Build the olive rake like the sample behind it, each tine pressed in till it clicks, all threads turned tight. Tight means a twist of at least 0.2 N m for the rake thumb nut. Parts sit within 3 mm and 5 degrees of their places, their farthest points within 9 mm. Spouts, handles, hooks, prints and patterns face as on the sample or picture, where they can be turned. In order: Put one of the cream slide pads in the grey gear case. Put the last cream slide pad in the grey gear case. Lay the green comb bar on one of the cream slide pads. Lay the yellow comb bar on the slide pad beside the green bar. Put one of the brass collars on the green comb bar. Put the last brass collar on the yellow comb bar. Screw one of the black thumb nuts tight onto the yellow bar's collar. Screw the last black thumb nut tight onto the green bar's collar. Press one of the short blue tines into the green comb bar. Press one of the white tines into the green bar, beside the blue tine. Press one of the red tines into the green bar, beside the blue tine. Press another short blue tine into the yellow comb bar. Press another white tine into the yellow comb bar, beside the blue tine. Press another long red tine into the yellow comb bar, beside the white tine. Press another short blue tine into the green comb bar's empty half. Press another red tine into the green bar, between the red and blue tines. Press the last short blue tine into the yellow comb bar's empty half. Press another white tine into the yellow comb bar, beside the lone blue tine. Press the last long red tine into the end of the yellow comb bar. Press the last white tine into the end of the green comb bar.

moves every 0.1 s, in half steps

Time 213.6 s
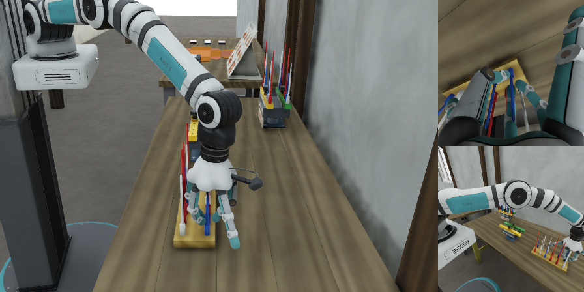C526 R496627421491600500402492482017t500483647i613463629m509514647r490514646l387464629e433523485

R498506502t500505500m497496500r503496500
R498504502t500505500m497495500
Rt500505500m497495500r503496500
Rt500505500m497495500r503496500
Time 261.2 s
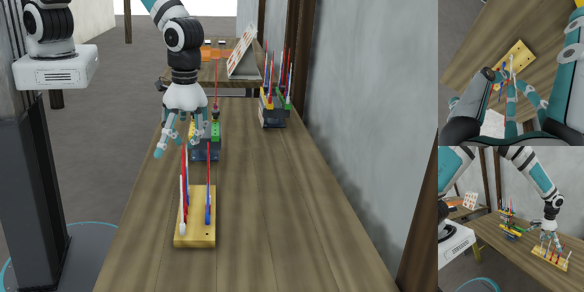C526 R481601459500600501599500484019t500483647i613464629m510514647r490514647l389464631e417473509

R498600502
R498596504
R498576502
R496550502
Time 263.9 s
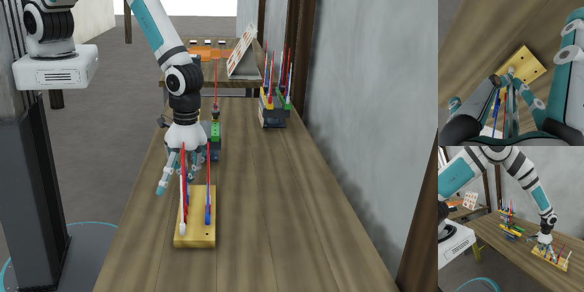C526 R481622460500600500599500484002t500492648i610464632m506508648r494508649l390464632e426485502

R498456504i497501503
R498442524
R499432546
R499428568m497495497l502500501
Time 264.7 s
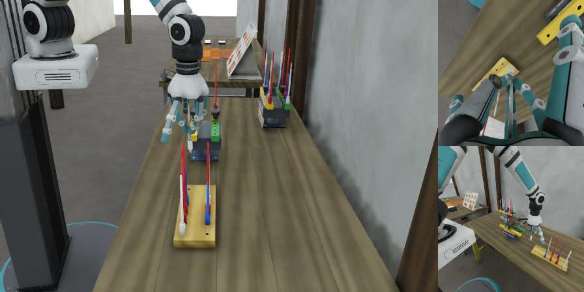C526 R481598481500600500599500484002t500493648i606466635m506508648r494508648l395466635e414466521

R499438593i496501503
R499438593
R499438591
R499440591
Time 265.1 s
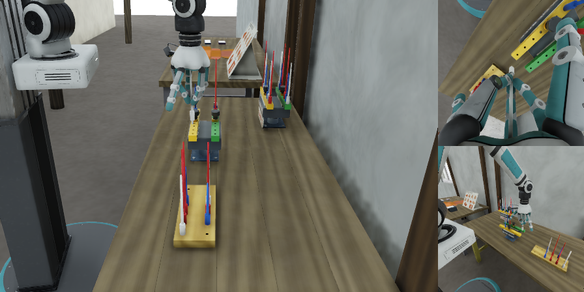C526 R481585502500600499599500484002t500493648i602467638m506508648r494508648l398467638e405458533

R499440591
R499438591
R499438591
R499440591
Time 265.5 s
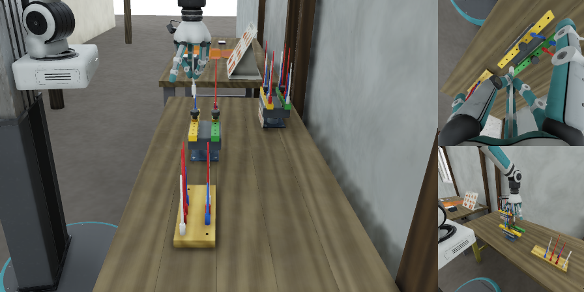C526 R481570525500600499599500484002t500493648i602467638m506508648r494508648l398467638e395454541

R499442591
R499454593
R501470590
R499502574
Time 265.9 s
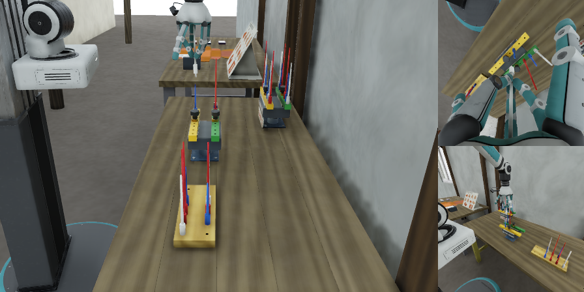C526 R481560545500600499599500484002t500493648i602467638m506508648r494508648l398467638e390452546

R500538556
R500572536
R500594518
R499602506
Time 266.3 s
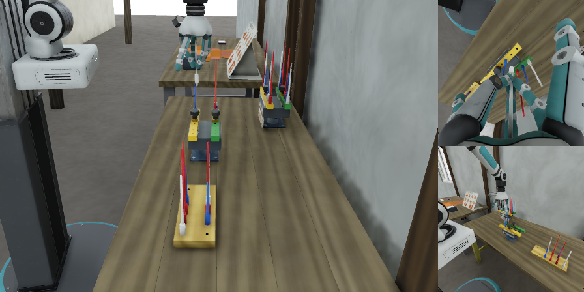C526 R481574554500600500599500484002t500493648i602467638m506508648r494508648l398467638e397454548

R498598500
R498578498
R498552498
R496524498
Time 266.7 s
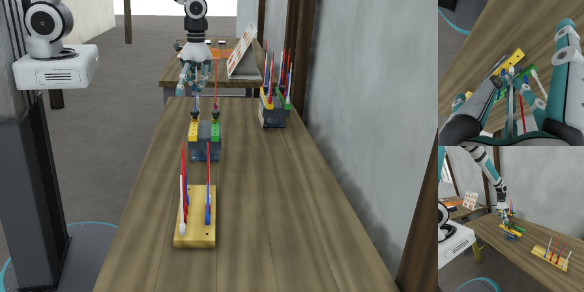C526 R481592555500600500599500484002t500493648i602467638m506508648r494508648l398467638e408459549

hold
R498498498
hold
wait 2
R500500496
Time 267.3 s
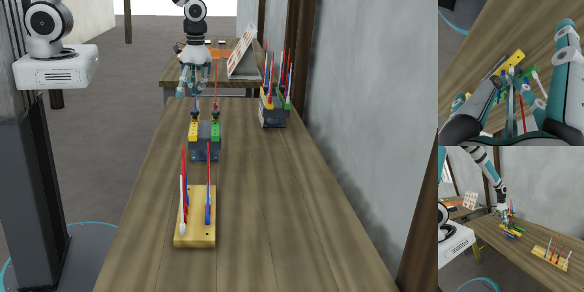C526 R481593555500600500599500484002t500493648i602467638m506508648r494508648l398467638e408459549

R499500494
hold
hold
hold
R494502499
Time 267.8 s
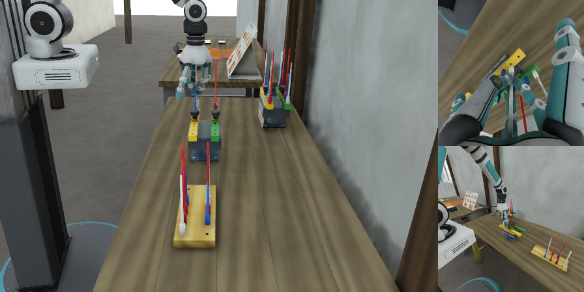C526 R481593554500600500599500484002t500493648i602467638m506508648r494508648l398467638e409459549

R492504499t500505497m496495496r502494497
R492504499
R496504498
R498508498
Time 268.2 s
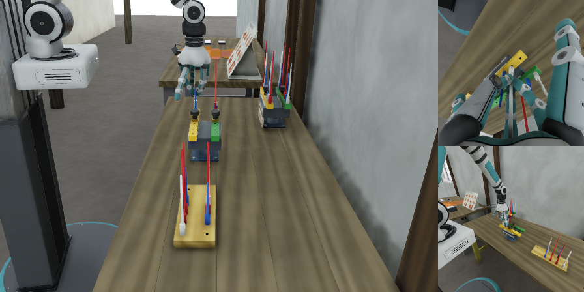C526 R480594554500600500599500484002t500493648i602467638m506508647r494508648l398467638e409459549

R500510498
R500508498
R498508498
hold
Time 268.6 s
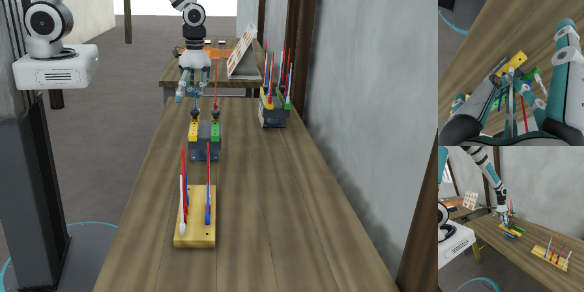C526 R480597554500600500599500484002t500493648i602467638m506508647r494508648l398467638e410460549

hold
hold
R500510500
R502522500t500504498i501500499m497496497
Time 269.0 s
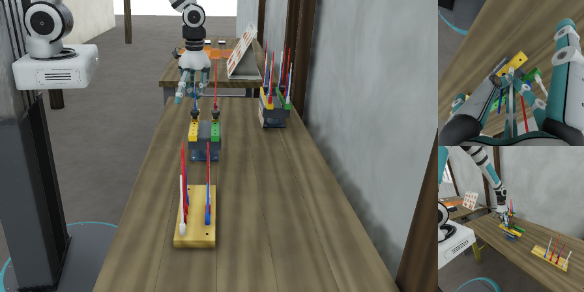C526 R480598554500600500599500484002t500493648i602467638m506508647r494508648l398467638e411460549

R502522498r503495497l499499499
R500524498t500505497i502500499m498498498r504496497
R498524498m498498499l498499499
R496520498i501499499
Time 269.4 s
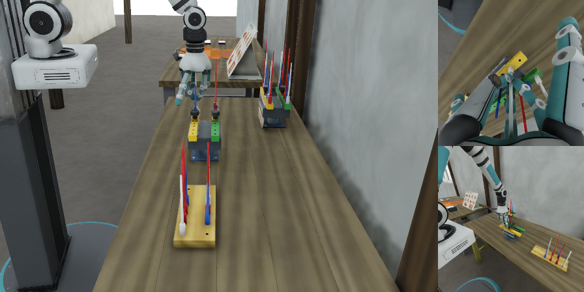C526 R481599554500600500599500484002t500492648i604467637m506507647r494507648l396466636e413461549

R498510498i501499499l499500499
R498498498l498500499
R498488498l499500499
R498478498
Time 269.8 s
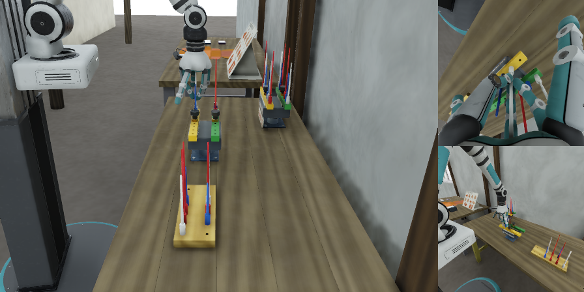C526 R481598554499600500599501484002t500492648i605466636m506508647r494508648l395466636e412461549

R498480498
hold
hold
R500492498t500504498m498497498r503497498
R498488498t500501499m499499499r501499499
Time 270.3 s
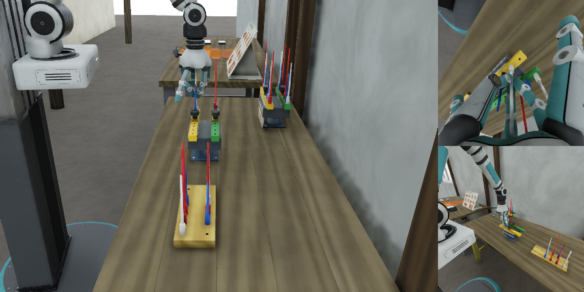C526 R481596554500600500599500484003t500492648i605466636m506508648r494508648l395466636e410460549

R498474498t500499500m500501500r500501500
R498456498
R498428498t500499500m501501500r499501500
R498406498t500499500m501501500r499501500
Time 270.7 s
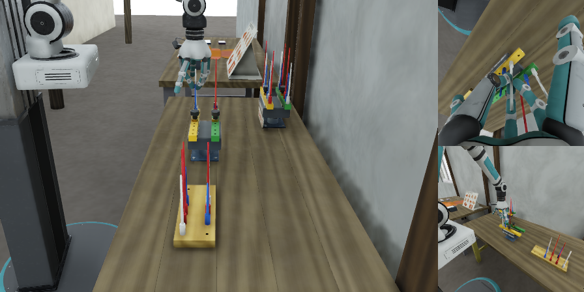C526 R481586554500600500599500484005t500491648i605466636m506509648r494509648l395466636e404457548

R498396498t500497500m502503500r498503500
R499394492t500494499i504499497m503505499r497504499l497499497
R500398478t500493499i506498495m504505499r497505499l495498496
R500408458i506498495m502503499r498503499l494498495
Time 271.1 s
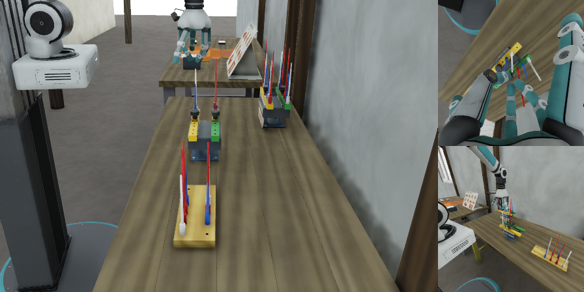C526 R481566553501600500599499484012t500486647i607465635m508512647r492511647l394466634e391453547

R498436434i504499496m501501500
R498464414i503499497l497499498
R500492400
R500514394
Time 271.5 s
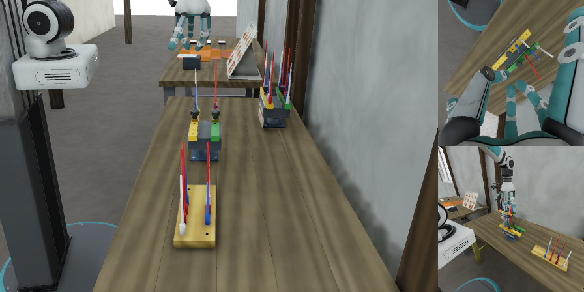C526 R481554538500600501599500484018t500483647i612464630m510514647r490514647l387464629e387452544

R500528394
R500530394l499499499
R498532394
R498530396
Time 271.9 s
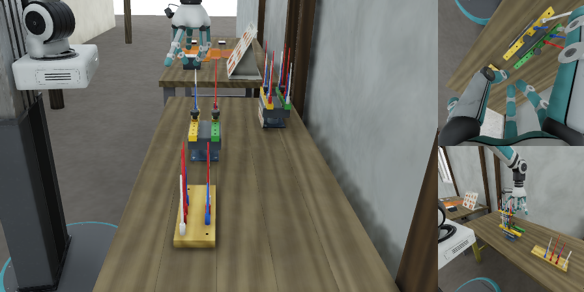C526 R481561512500600501599500484018t500483647i612463629m510514647r490514647l388463630e393454538

R498530396l499500499
R500530396
R498532396
R498530396
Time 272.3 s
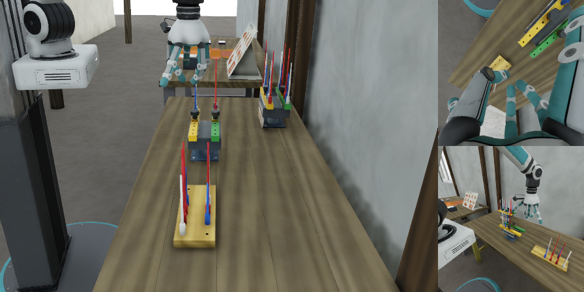C526 R481567492500600501599500484018t500483647i612463629m510514647r490514647l388464630e401457530

R498530396
R498530396
R498530396
R498530398
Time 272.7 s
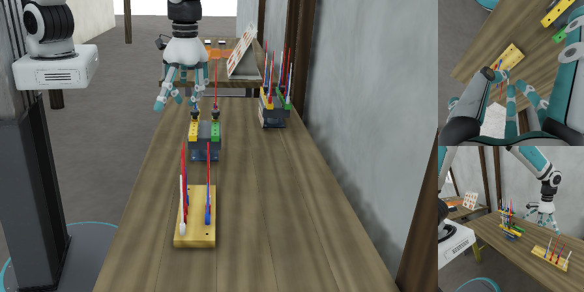C526 R481574468500600501599500484018t500483647i612463629m510514647r490514647l389464631e408464518

R498532398
R498534402
R498534418
R498538442
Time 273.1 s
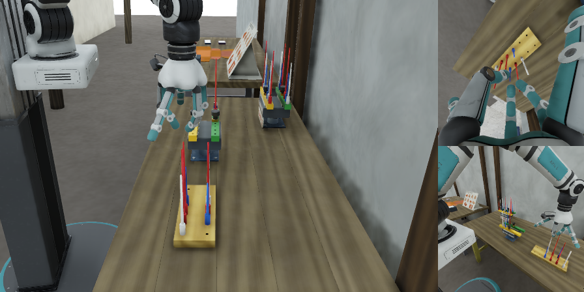C526 R481582446500600501599500484018t500483647i612463629m510514647r490514647l389464631e414473505

R499554470
R497574492
R498590502
R498594504
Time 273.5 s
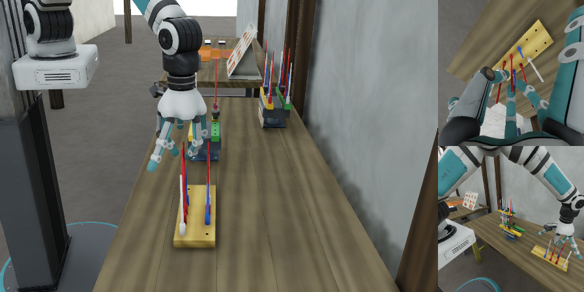C526 R481596440500600501599500484018t500483647i612463629m510514647r490514647l389464631e419481499

R498576504
R498552502
R496524502
hold
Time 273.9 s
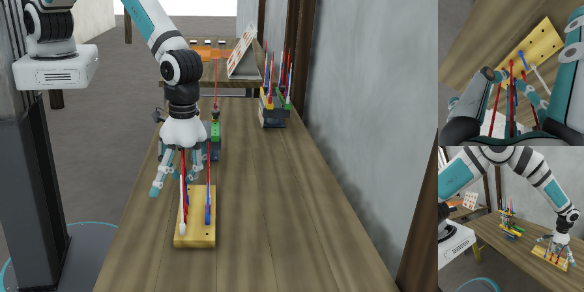C526 R481612440500600500599500484018t500483647i612463629m510514647r490514647l389464631e422487496

hold
hold
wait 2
R498498504
hold
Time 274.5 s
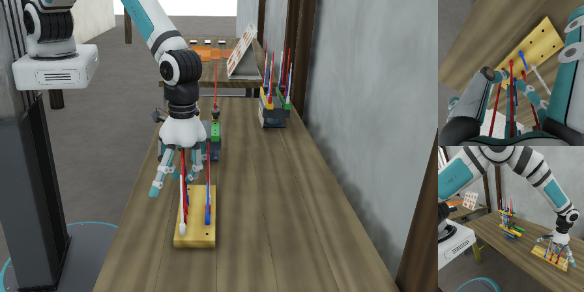C526 R481611440500600500599500484018t500483647i612463629m510514647r490514647l389464631e422487496

hold
hold
R498502502t500504500m498497500r502497500
R498508502t500506500m497496500r503496500
Rt500506500m497496500r503496500
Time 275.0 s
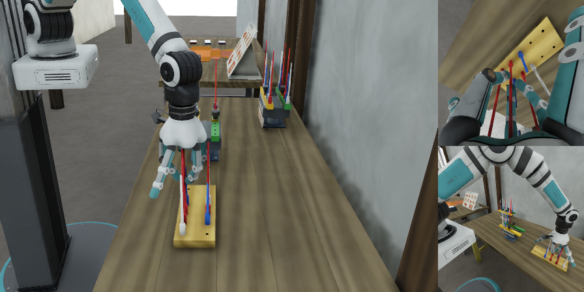C526 R481613441500600500599500484013t500486647i612463629m509512647r491512647l389464631e423487496

Rt500506500m497496500r503495500
Rt500506500m497495500r503495500
Rt500506500m497495500r504495500
Rt500501499m495494501r503496500
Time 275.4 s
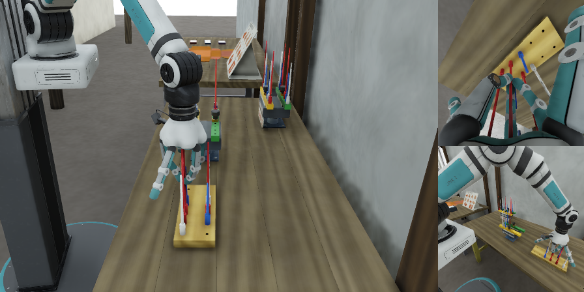C526 R481613441500600500599500484004t500492648i612463629m507508648r493508648l389464631e423487496

Rt500504498m496496500r503496497
Rt500506496i496501504m497498496r504495495l501500501
R496496500i495502504m498499496r503496497l502501502
R498488500t500506497i494502505r503497497l503501503
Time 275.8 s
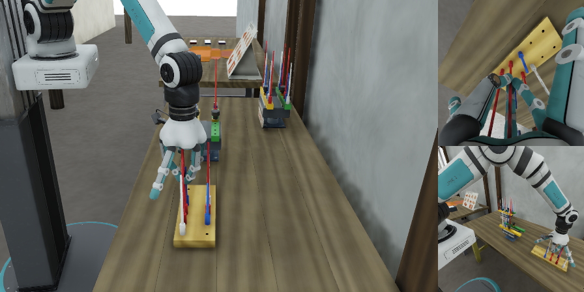C526 R481613441500600500599500484002t500492647i610464632m506507648r494508648l390464632e423487496

R498472502i495502504r503496497
R498456502i495502504m498497498l502501502
R498432502
R498410502
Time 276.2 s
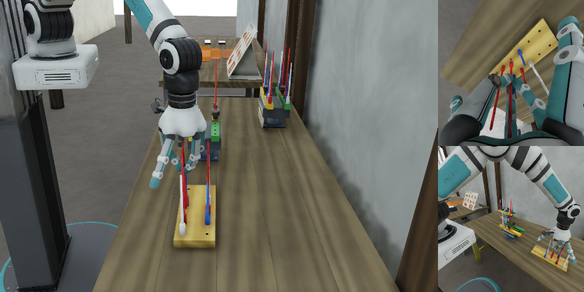C526 R481603441500600500599500484002t500492647i604466637m506507647r494508648l392465634e420483498

R499398506
R497396514
R499400530
R498404544
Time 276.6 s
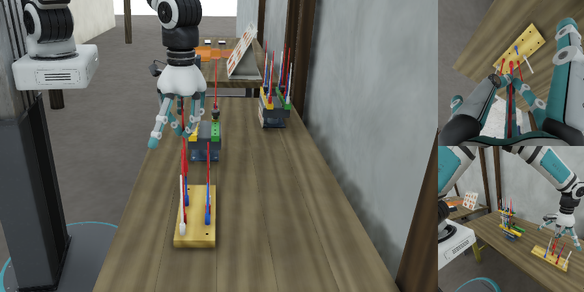C526 R481582444500600500599500484002t500493647i603467637m506507647r494508648l393465634e414473506

R496416563
R497428577
R498442587
R499452593
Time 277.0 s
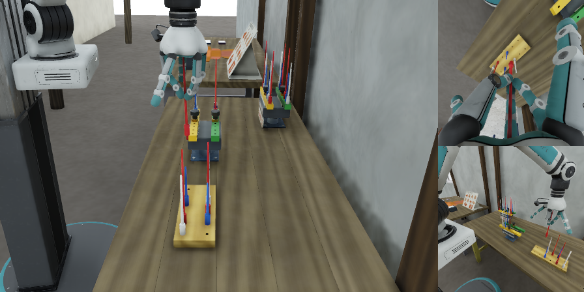C526 R481566460500600500599500484002t500493647i603467637m506507647r494508648l393465634e407463517

R497460597i499500501m498497498r502495497l501500501
R498464599
R498464599
R498464599
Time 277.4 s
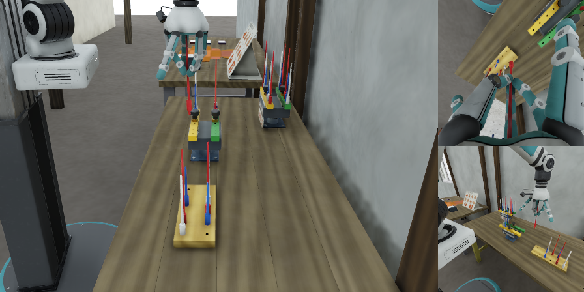C526 R481557481500600500599500484002t500493647i602467638m506507647r493508647l393465635e399457529

R498464599
R498466599
R500466599
R500464599
